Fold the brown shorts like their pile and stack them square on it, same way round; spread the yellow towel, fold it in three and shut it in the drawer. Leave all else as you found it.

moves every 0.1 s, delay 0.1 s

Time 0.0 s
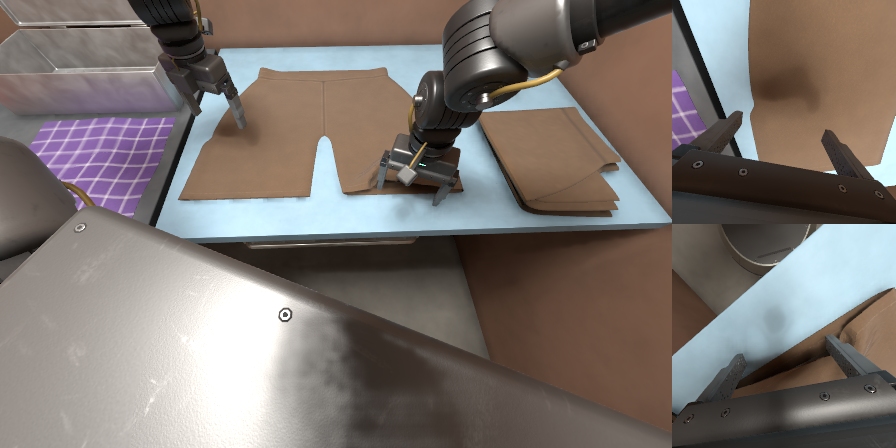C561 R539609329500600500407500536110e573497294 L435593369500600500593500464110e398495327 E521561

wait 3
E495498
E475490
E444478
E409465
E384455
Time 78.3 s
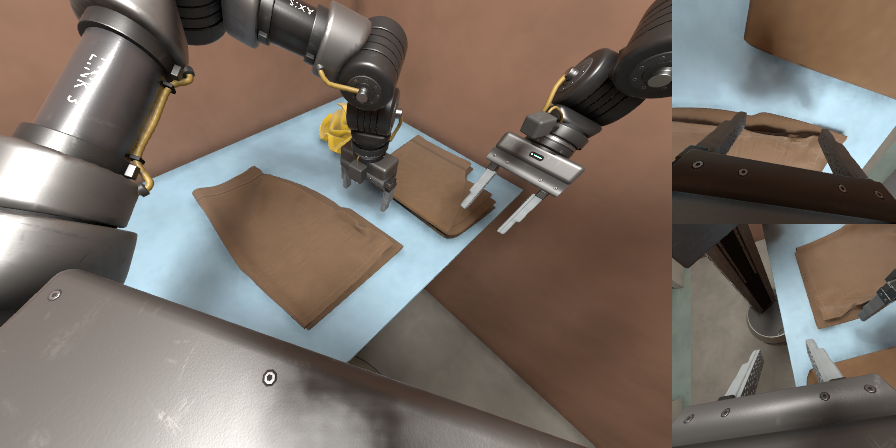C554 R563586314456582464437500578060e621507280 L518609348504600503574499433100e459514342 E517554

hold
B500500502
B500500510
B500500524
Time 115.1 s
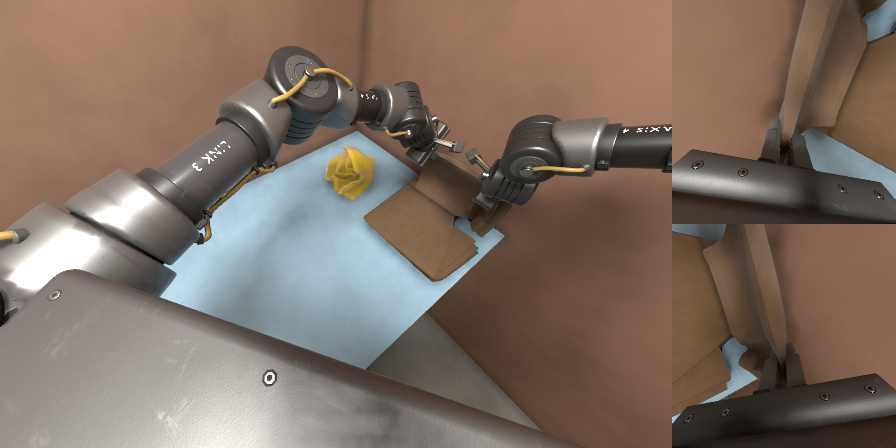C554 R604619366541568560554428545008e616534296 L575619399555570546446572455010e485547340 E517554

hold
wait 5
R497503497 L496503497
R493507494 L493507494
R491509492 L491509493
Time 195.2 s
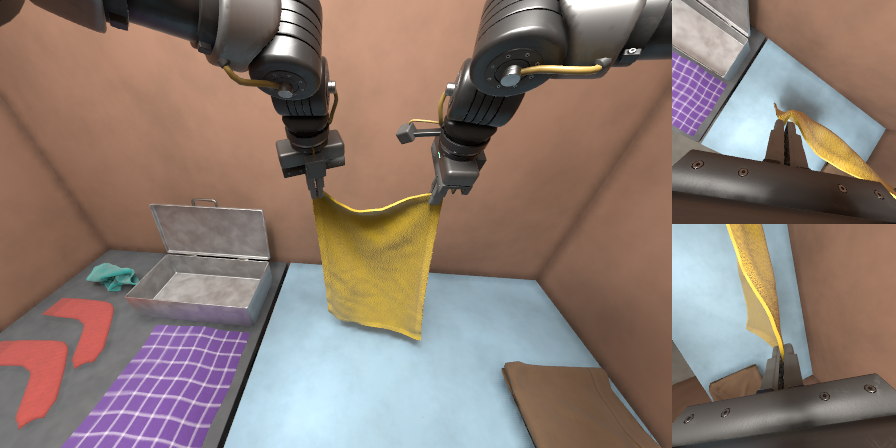C535 R550562360504592538510462592003e592493290 L490562366503594533596488524003e442482297 E506534

B466500500
B482500500
hold
hold
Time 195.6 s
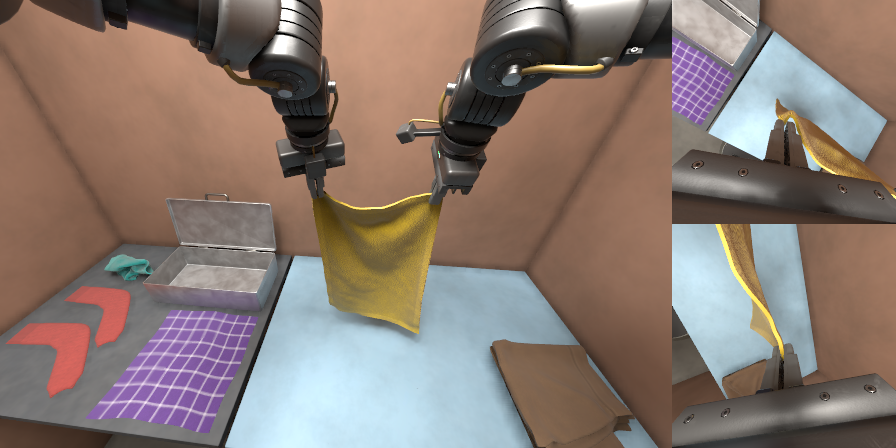C533 R550559361504591541509459591003e593494297 L491559367504593536596487524003e443482303 E506534

hold
hold
hold
hold
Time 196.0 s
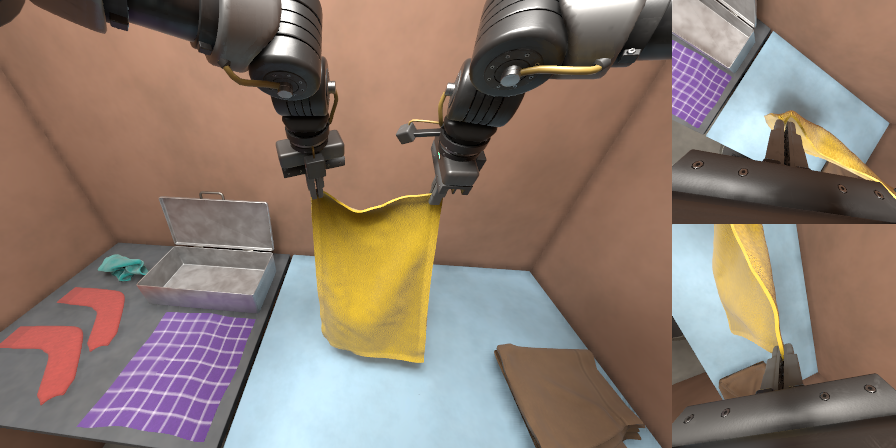C535 R550562360504592538510462592003e592493288 L490562366503594533596488524003e442482294 E506534

hold
hold
hold
hold
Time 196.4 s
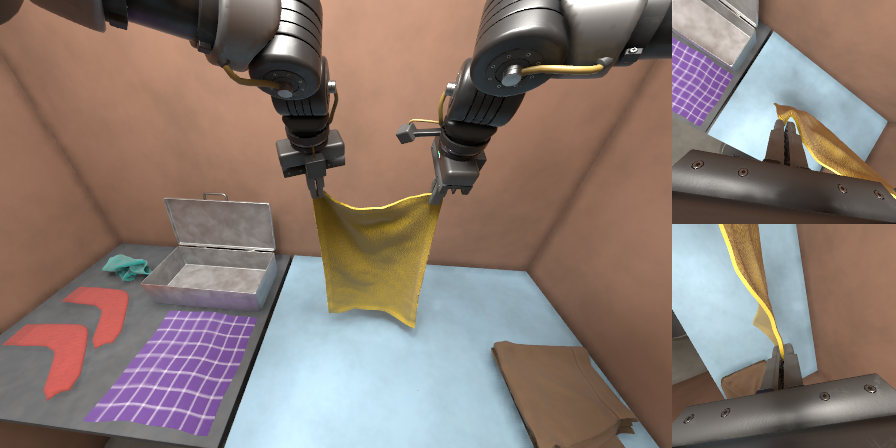C534 R550560361504592539509460591003e592493293 L491560366503594535596488524003e442482299 E506534

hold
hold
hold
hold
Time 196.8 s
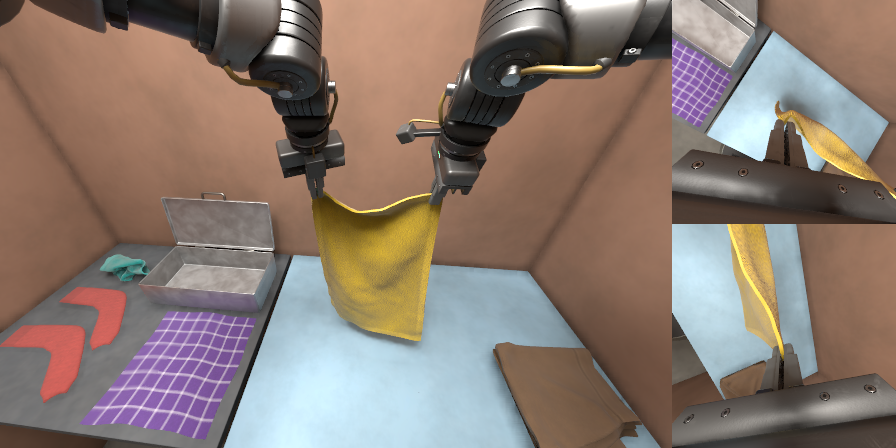C534 R550561360504592539510461592003e592493291 L490561366503594534596488524003e442482297 E506534

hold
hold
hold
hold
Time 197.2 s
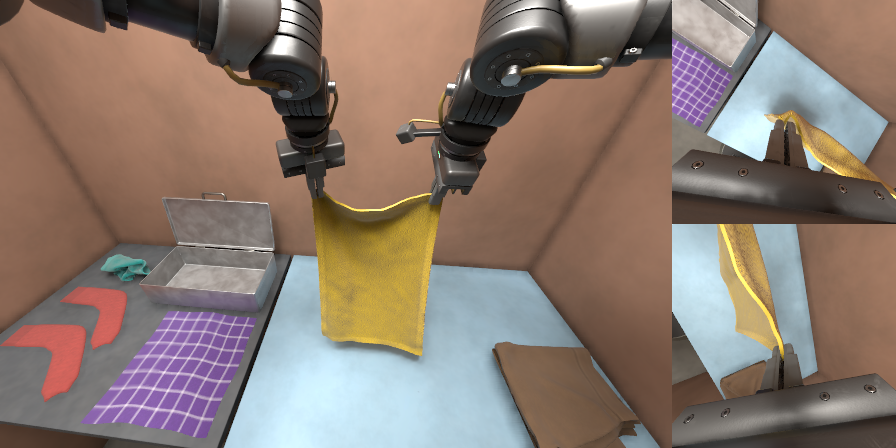C534 R550561360504592539510461592003e592493291 L490561366503594534596488524003e442482297 E506534

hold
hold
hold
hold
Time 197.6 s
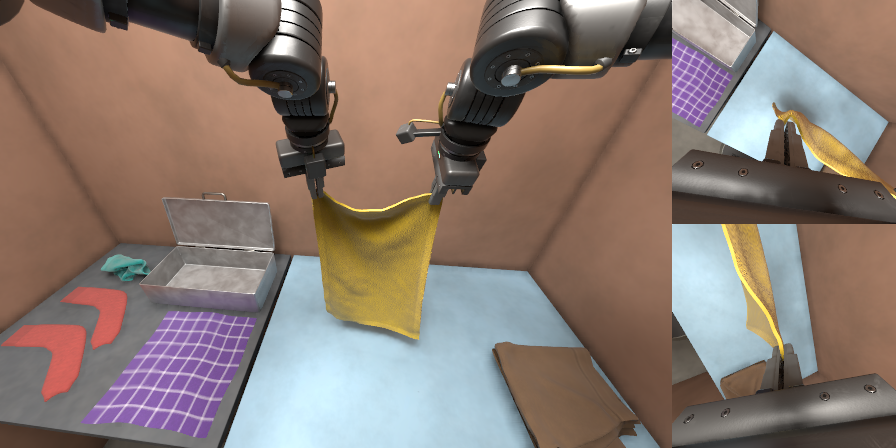C534 R550561360504592539510461591003e592493292 L490561366503594534596488524003e442482298 E506534

R500500501 L500500501
hold
hold
hold
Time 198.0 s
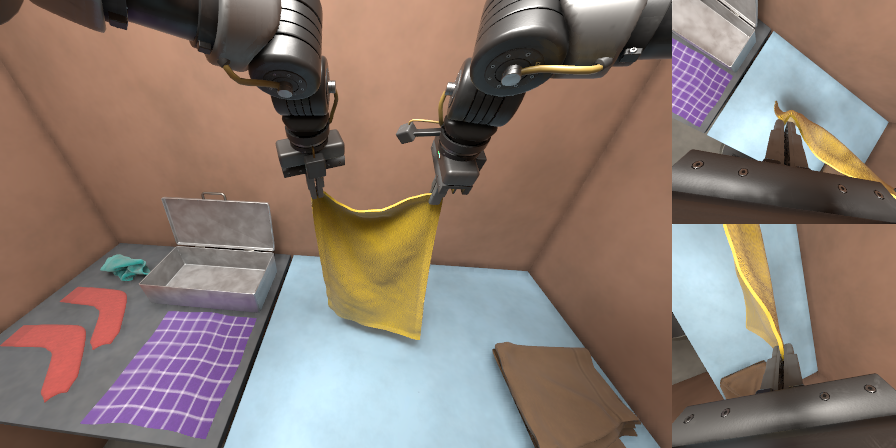C534 R550561360504592539510461592003e592493291 L490561366503594534596488524003e442482297 E506534

hold
hold
hold
hold
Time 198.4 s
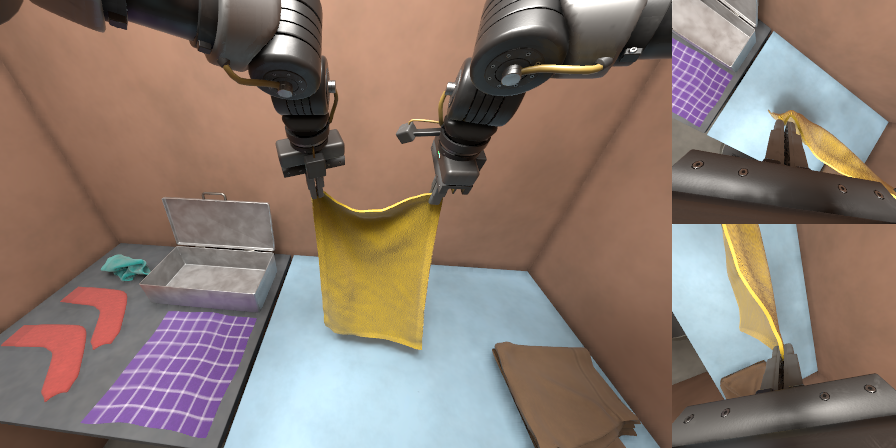C534 R550561360504592539510461592003e592493292 L490561366503594534596488524003e442482298 E506534

hold
hold
hold
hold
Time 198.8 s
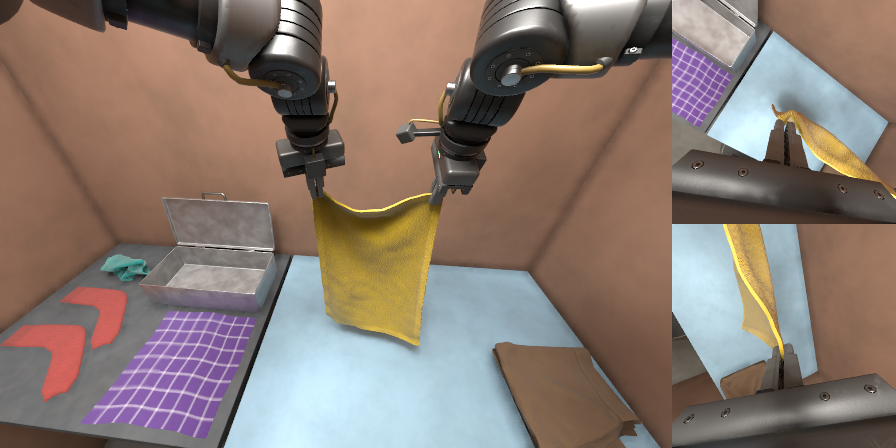C534 R550561360504592539510461592003e592493291 L490561366503594534596488524003e442482298 E506534

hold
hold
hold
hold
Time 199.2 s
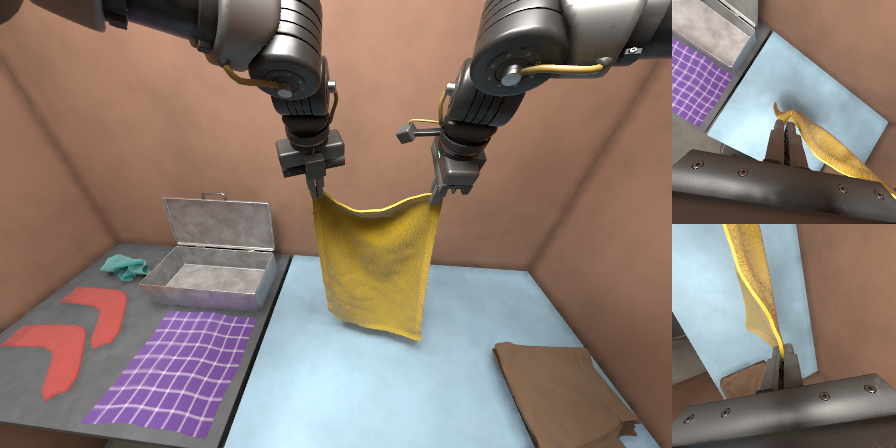C534 R550561360504592539510461592003e592493291 L490561366503594534596488524003e442482298 E506534

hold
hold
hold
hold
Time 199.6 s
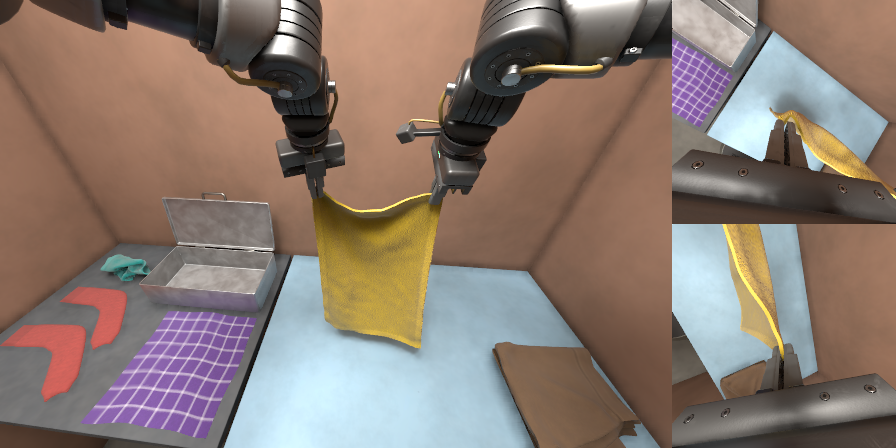C534 R550561360504592539510461592003e592493291 L490561366503594534596488524003e442482298 E506534

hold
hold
R503502511502500500500 L500503510505497498500
R506504523504500500500 L500506521509495497500
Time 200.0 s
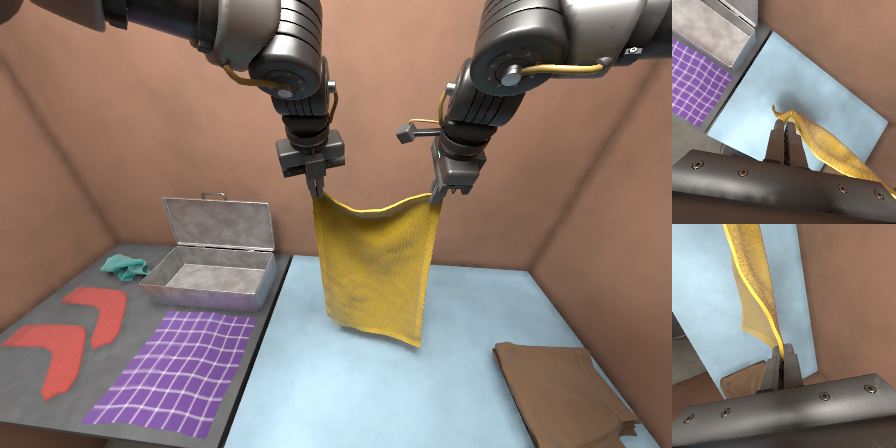C534 R550561361504592539510461591003e592493291 L490561366503594535596487524003e442482298 E506534

R508505531506500499500 L499506529510496498500
R507504532507500499500 L500504532509499499500
R505503530508499499500 L501504531508500499500
R504503527508499499500 L501503528508500499500
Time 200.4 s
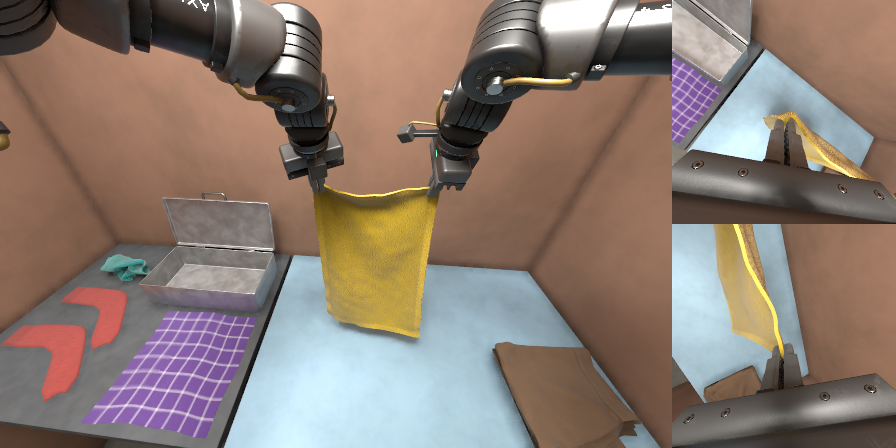C534 R553562373505588546510453588003e591496295 L490563378504588547595481526003e443485301 E506534

R503503526508500499500 L502503526508500499500
R503503527508500499500 L502503526507500499500
R503504528508500499500 L502504527507500499500
R504504528508500499500 L502504528507500499500
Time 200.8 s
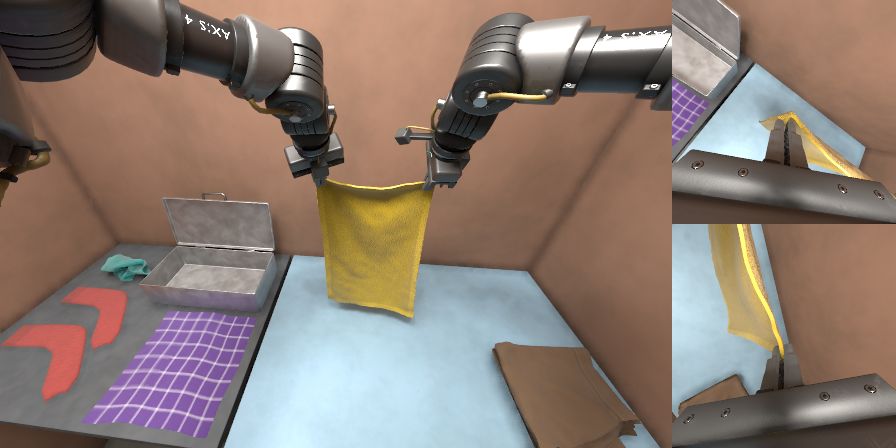C534 R554564384506583555508444583003e590500299 L491565389506583555594478524003e445489306 E506534

R503505528507500499500 L502505529508500500500
R503504527507500500500 L502504528508500500500
R503504527508500500500 L502504527508500499500
R504503527508500499500 L502503526507500499500
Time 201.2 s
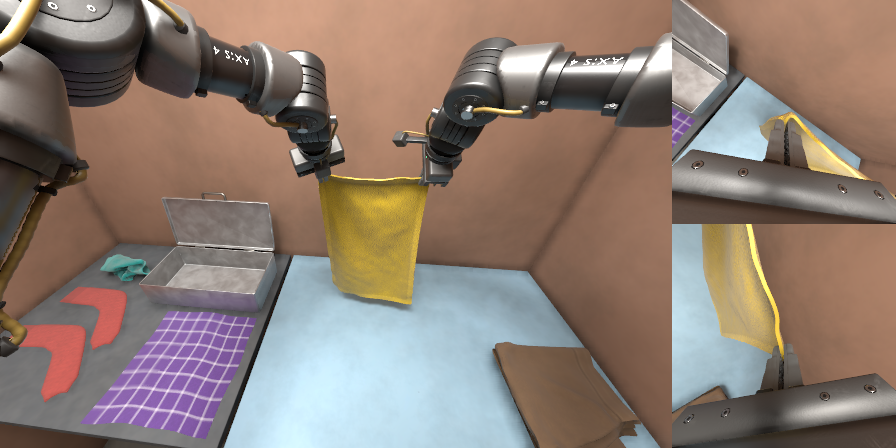C534 R556566395506577563508437577003e588505302 L492567401506577564594475522003e448494310 E506534

R503504527508500499500 L502504527507500499500
R502504528508500499500 L502504528507500499500
R503504527507500499500 L502504528507500499500
R503504527507500499500 L502504527508500500500
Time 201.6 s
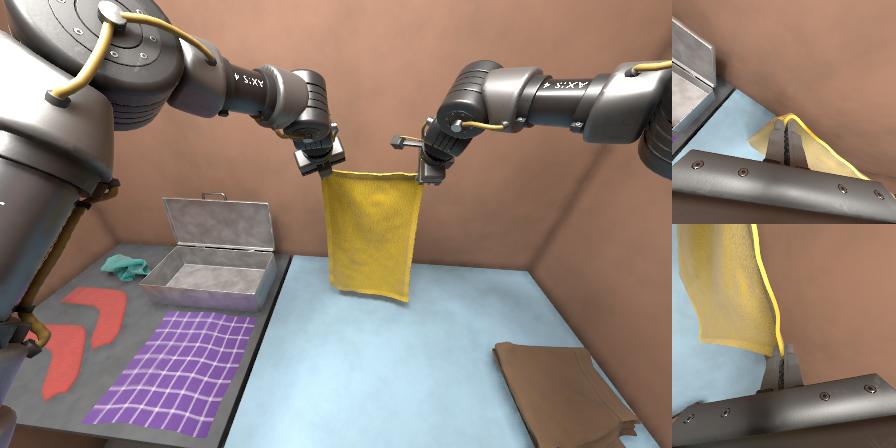C534 R557568407507570571507429570003e586510307 L493568412507571570594471519003e450501315 E506534

R503504527508500499500 L502505527508500500500
R503505527508500499500 L503505526507500499500
R503510525506500500500 L502510525506500499500
R502517523505500500500 L501517522505500499500
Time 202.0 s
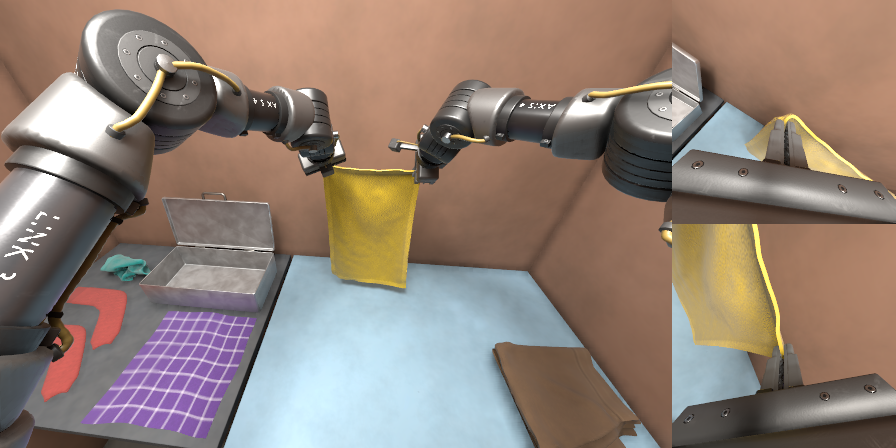C534 R558570418508563577506422563003e583516311 L494571423508563577594469516003e453508320 E506534

R501520521504500500500e497525511 L501521521504500500500
R502520519504500499500 L502520520504500500500
R502513512 L501513513
R501507503 L501507503
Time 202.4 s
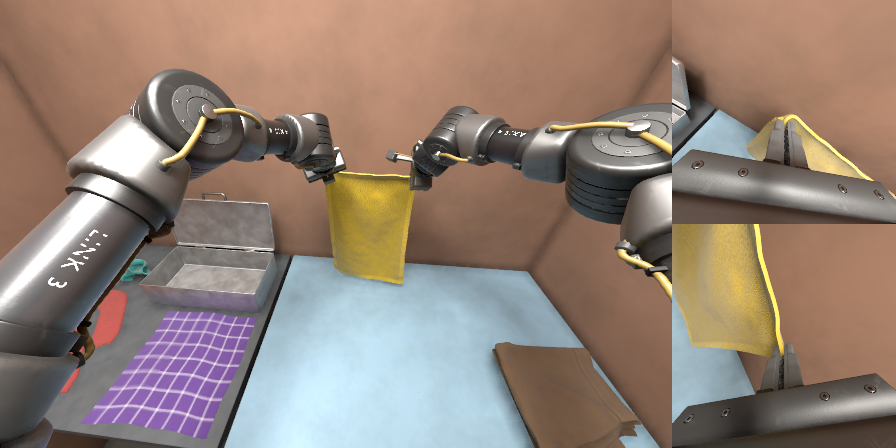C534 R559578426508559580506419559003e581526315 L495579432508559580594468515003e457519325 E506534

R500511496 L500510496
R499519491 L499520491e491509505
R499520486499500500500 L498520485499500500500e486504504
R498513482498500501500 L498513481497500500500
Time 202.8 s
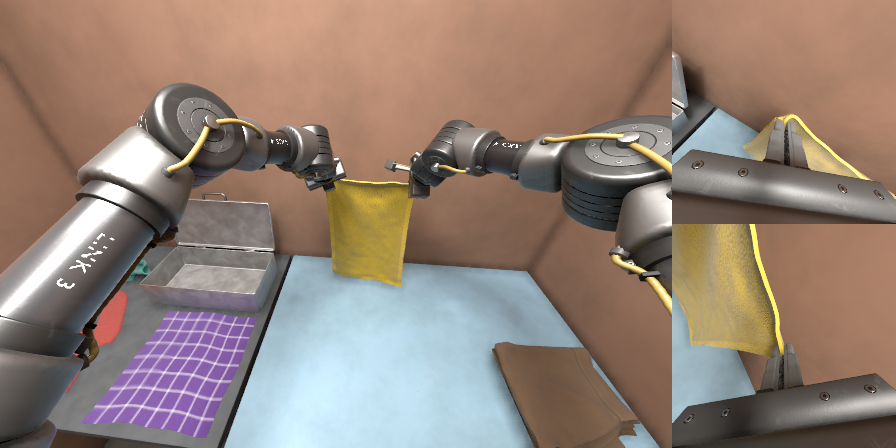C534 R559584425509559581506419558003e582529317 L495585431508559581594468514003e456522327 E506534

R497508478497500501500 L498508478496500500500
R498506476497500500500 L498506477497500500500
R499503483 L499503483498500500500
R500501493499500500500
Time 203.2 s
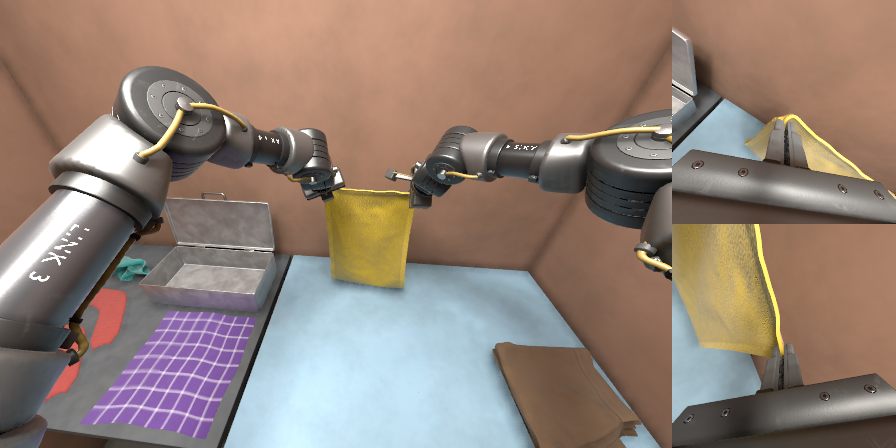C534 R558587416508562578506421562003e587527314 L494588422508562578594469516003e451518326 E506534

hold
hold
hold
hold
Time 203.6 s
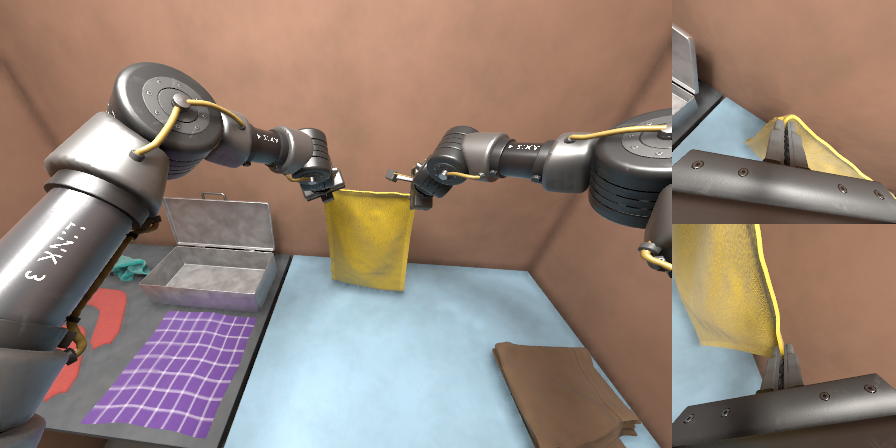C534 R558588416508562578507422562003e588526314 L494588421508563578594469516003e451518325 E506534

hold
R499498497 L500498498
hold
R500499499
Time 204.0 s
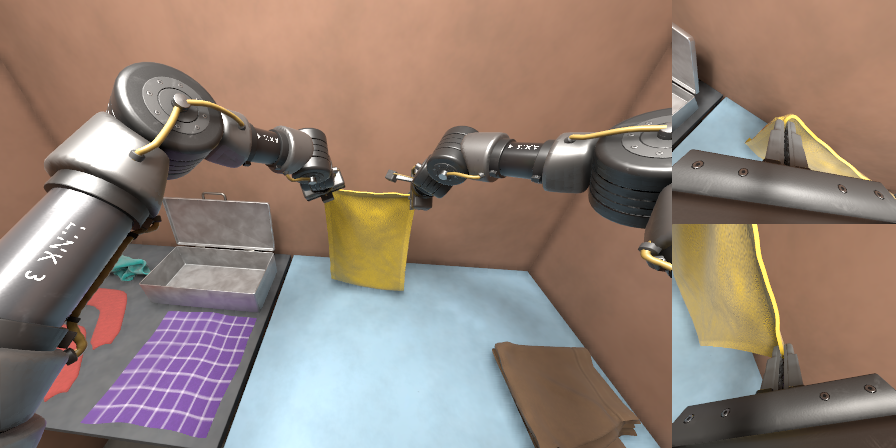C534 R558587416508562578506422562003e588526314 L494588421508563578594469516003e451518326 E506534

hold
hold
hold
hold
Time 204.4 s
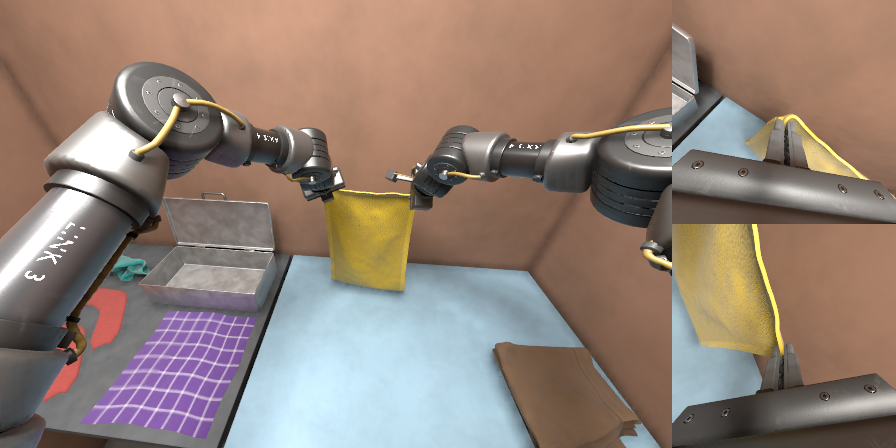C534 R558587415508562578507422562003e588526314 L494588421508563578594469516003e451517325 E506534

hold
hold
hold
hold
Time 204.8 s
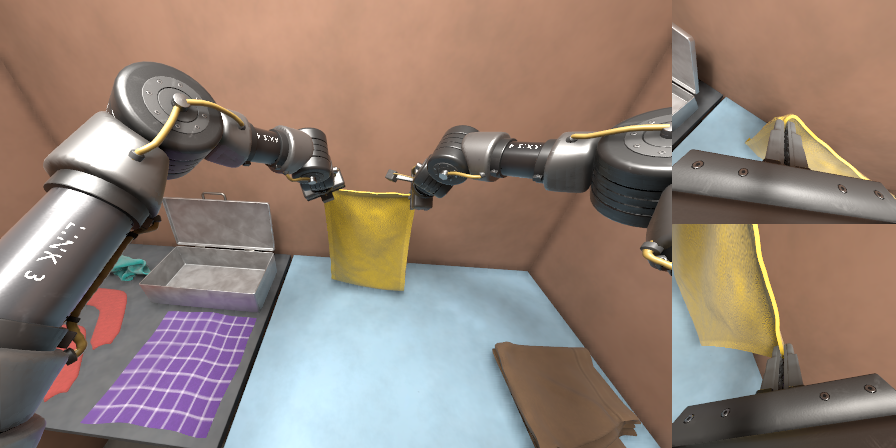C534 R558587415508562578507422562003e588526314 L494588421508563578594469516003e451517326 E506534

hold
hold
hold
hold
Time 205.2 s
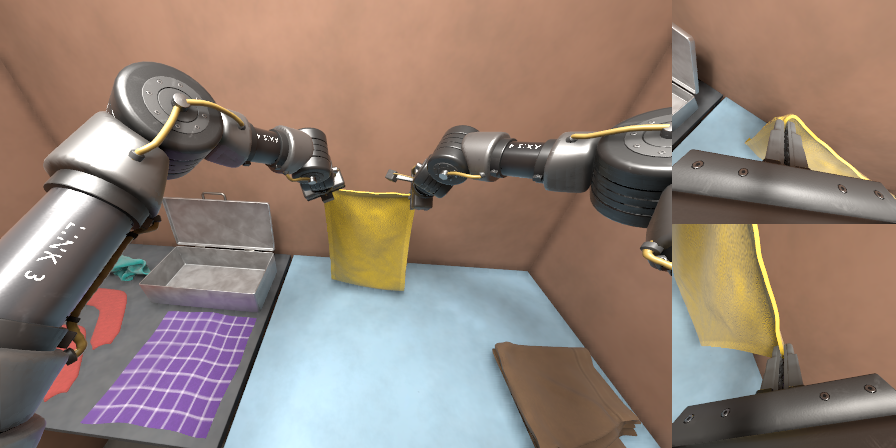C534 R558587415508562578507422562003e588526314 L494588421508563578594469516003e451517326 E506534

hold
hold
hold
hold
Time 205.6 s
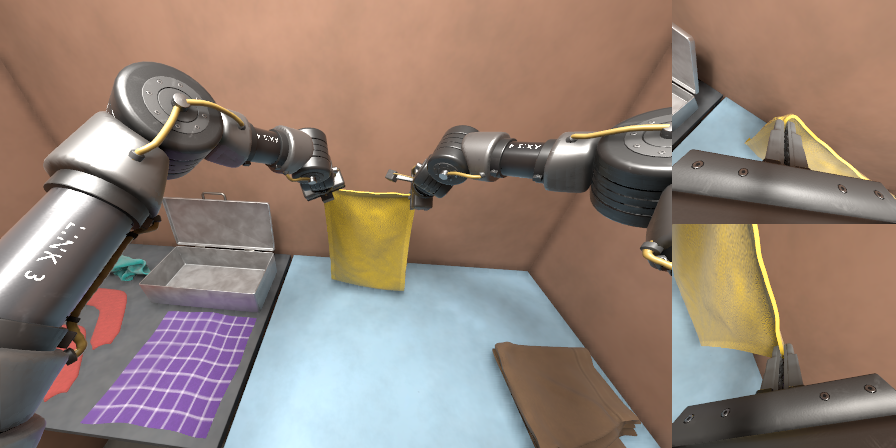C534 R558587415508562578507422562003e588526314 L494588421508563578594469516003e451517325 E506534

hold
hold
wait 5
R500501499 L499501498
R499506492499500500500 L499506491499500500500
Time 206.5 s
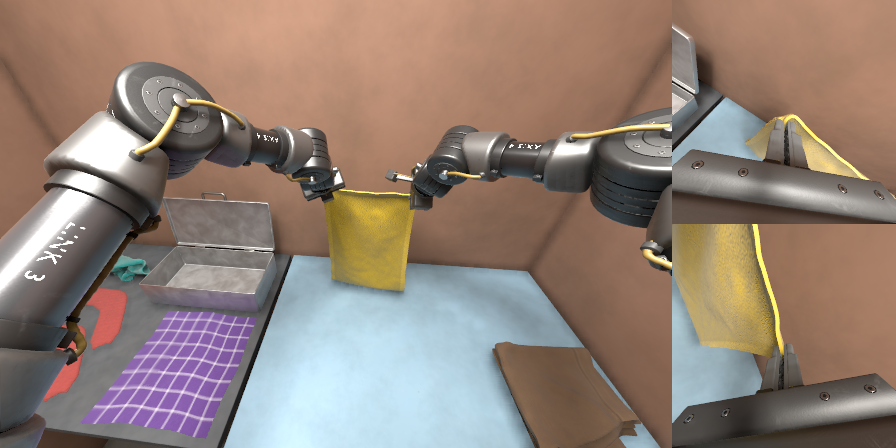C534 R558587415508562578507422562003e588526314 L494588421508563578594469516003e451517326 E506534

R499511484498500500500 L498511483498500500500
R498512478498500500500 L498513478
R498512475498500500500 L497512476498500501500
R497516474498500500500 L498516474497500501500
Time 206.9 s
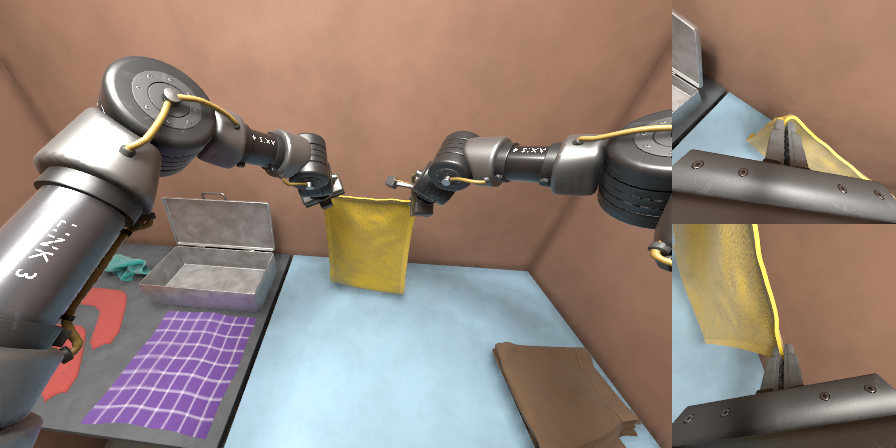C534 R558591410508564576507423564003e591526313 L493592416508564577594469516003e449516325 E506534

R498520476497500500500 L498520475e488505504
R498524477497500501500 L498524476497500500500e488510507
R498525477497500501500 L497525478497500500500
R497526476497500500500 L497525477497500500500
